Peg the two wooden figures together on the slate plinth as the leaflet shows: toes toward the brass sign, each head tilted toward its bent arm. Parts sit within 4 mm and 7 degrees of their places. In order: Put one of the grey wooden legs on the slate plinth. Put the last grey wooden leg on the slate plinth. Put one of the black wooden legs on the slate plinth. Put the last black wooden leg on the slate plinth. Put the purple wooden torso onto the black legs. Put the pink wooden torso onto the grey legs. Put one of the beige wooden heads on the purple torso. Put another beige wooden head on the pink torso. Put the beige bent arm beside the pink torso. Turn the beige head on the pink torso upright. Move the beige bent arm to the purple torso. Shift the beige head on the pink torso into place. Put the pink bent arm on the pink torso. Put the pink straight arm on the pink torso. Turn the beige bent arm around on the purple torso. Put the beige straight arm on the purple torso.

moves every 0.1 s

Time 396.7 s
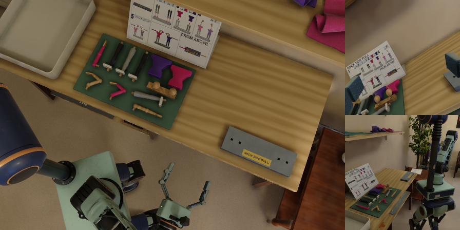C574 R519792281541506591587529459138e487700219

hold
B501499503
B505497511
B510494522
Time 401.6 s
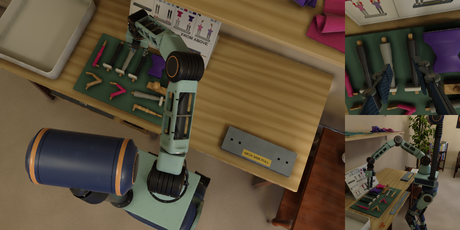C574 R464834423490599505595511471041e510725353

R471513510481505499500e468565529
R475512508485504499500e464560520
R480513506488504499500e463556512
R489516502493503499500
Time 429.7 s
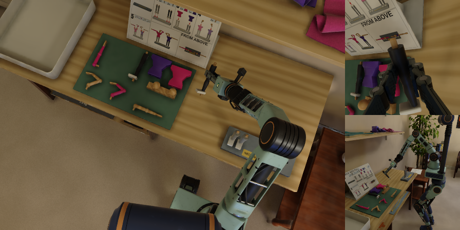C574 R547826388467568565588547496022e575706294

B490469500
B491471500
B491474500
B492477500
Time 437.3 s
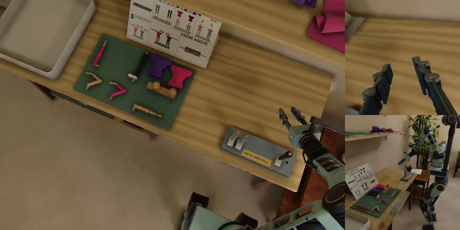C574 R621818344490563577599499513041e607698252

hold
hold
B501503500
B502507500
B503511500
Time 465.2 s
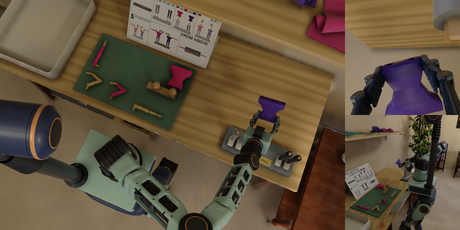C574 R601818335546551573411524539066e517735233

R536486451520499500500
R534485450522498501500e502523492
R533485450522498501500
R531486452521498500500
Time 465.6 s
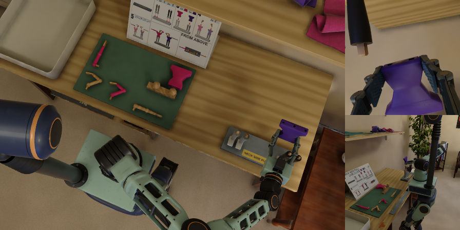C574 R616811313543527586410510542066e518744229

R529489456519498500500
R521497468515499500500
R512505481509500500500
R506504493
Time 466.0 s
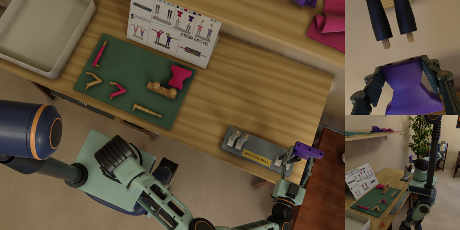C574 R625810298540508591408501540066e522761230

R502501499501500500500
R500499501
hold
R500500500
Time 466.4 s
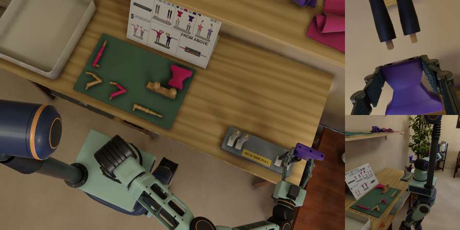C574 R626811297540507591408500540066e522762230

R497503500
R494507501499500500500
R493509501
R494509500498499500500
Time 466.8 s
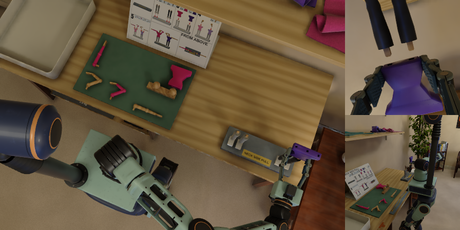C574 R623814297540508591408501540066e521762229

R496508500
R498507501
R500506501
R500505500
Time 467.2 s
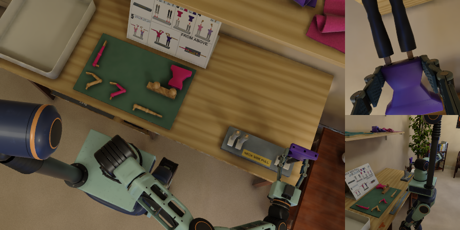C574 R623817298539509592408501539066e522763229

R500505500
R500505499
R500503500
R500501500
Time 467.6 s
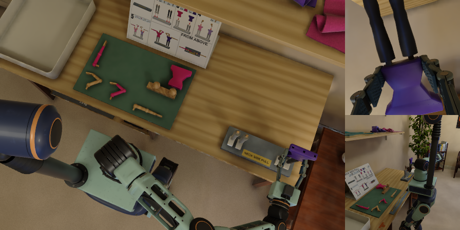C574 R623818298539509592408501539066e522765229

hold
hold
R500505500
R500509500
hold
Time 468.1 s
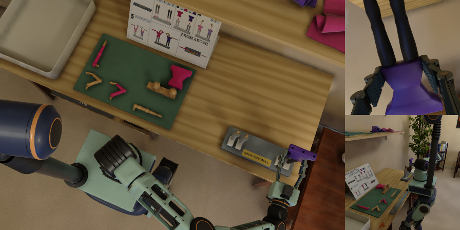C574 R623820298539509592408501539066e522766230

R500500500500500500516
hold
hold
hold
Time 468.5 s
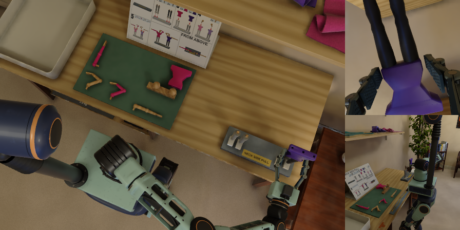C574 R623821298539509592408501539082e522767230

R499500498
R495499487
R488497477
R478492479497500498500
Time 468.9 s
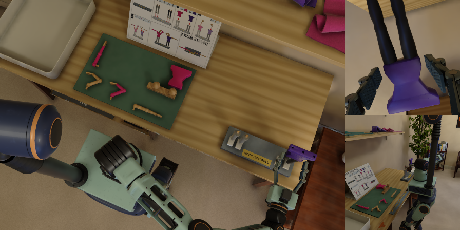C574 R620820292539509592408501539082e520765227

R468488489494500497500
R457483502491501496500
R449480512488501495500
R445479519486500495500
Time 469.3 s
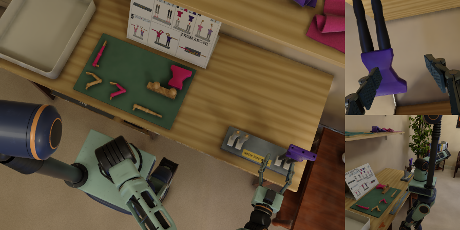C574 R602813292542518589409512541082e504748217

R447480523486500496500
R450484530486501498500
R452488536486501500500
R458494543488502504500
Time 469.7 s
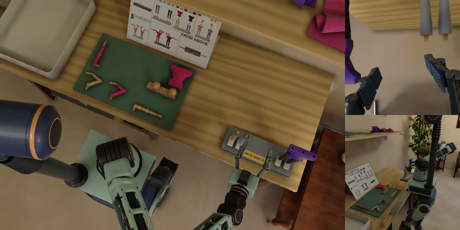C574 R580806305546535582411524539082e487728216

R463499549489503507500
R470505551489504509500
R474509554490504511500
R479512554491505512500
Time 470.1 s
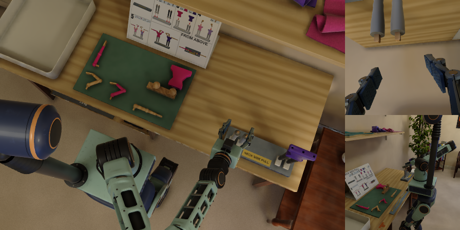C574 R566808328545554571411519542082e489726218

R481515554491506513500
R479517553489505514500
R476518552487504514500
R471519551485503513500e553476572
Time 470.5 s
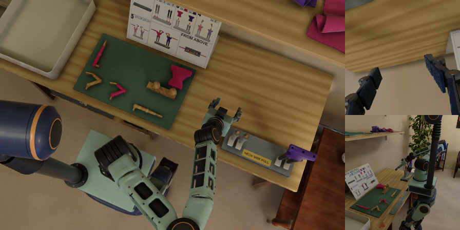C574 R557815351537573557412508547082e514726235

R468519546483502513500e544478578
R463521543480500513500e537482585
R458522542478499513500e531492588
R454522538477497514500e526505588
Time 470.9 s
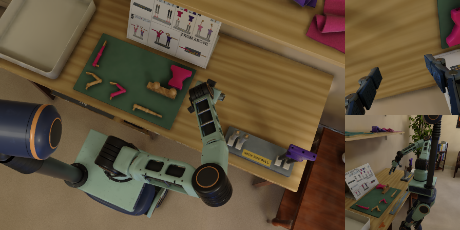C574 R542824371522592533412505547082e531720271

R452522534475496514500e521515588
R451522531475495513500e514525588
R450523531475494513500e509539587
R453523528476494512500e500544582
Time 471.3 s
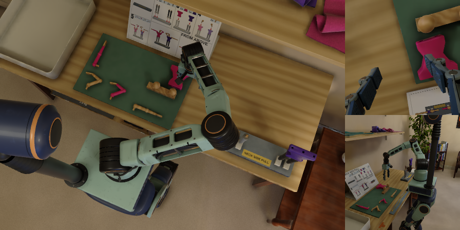C574 R522834386502600497408503540082e538731309

R457524524479495511500e491542575
R471524515487497507500
R485522505494499503500
R496513500498500501500
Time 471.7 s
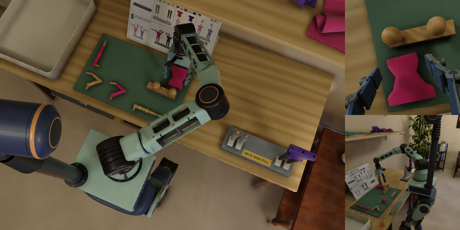C574 R508844393490596474406500535082e534745332

R499504500
hold
hold
R502512499
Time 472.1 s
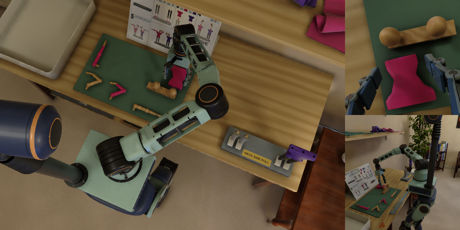C574 R508845392490596474406500535082e534746332

R502523497501501500500
R501526496
R499521496501500500460
R499513497500500499460
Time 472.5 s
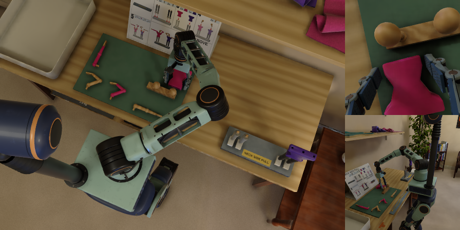C574 R509855391490596475407500536081e535751333

R500504499500500500460
R500500500500500500460
R500500500500500500490
R500500500500500500490
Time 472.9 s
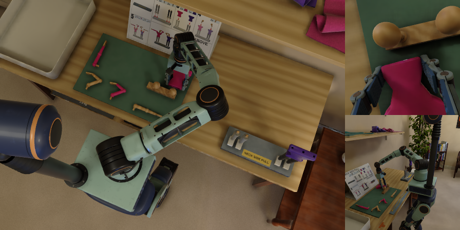C574 R508856391490596474407500536066e535751333

R500498500500500500490
R500488500
R503476501502500499500
R517474502506501495500
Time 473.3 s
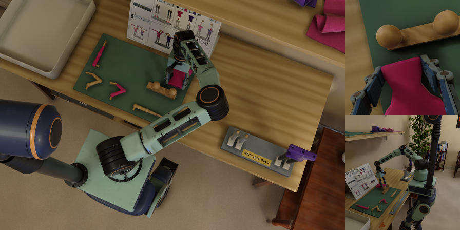C574 R509851391491596475407501536066e535748331

R534479503511502490500
R549485504515503485500e505473468
R556489503519503482500e504473464
R556488500521503481500e504473456
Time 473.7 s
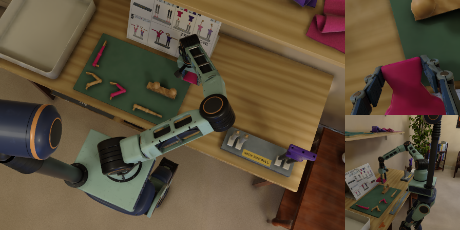C574 R528844392511599496409512541066e537736318

R552484494523502483500
R543479486525501485500
R533474478525499488500e496478430
R523469472525498491500e494490417
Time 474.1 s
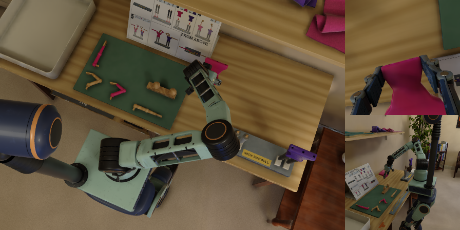C574 R547835386533589531413516547066e537725293

R517465468526497493500
R513466463525496494500
R512467460523496494500
R515469456522496494500
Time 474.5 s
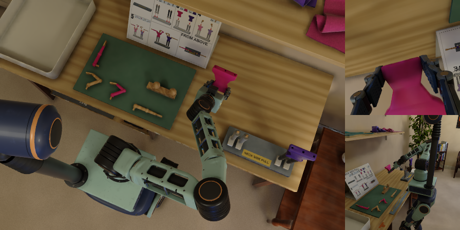C574 R553821370538569562412508546066e528729251

R518472452520496495500
R520477449518497495500
R522481447516498495500
R523485447513498496500
